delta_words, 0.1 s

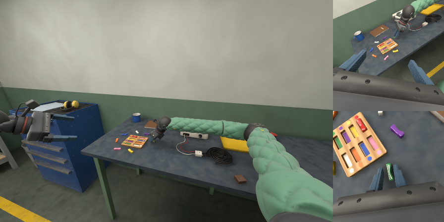R -102 493 721, -45 83 33, 59 0 81, 26. L -423 243 441, 58 46 68, 55 40 -73, 110. Camera 1366, 0 34 94, 100 0 0

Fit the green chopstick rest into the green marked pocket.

R right 1 away 1 tipaway 0 L right 0 tipaway 0
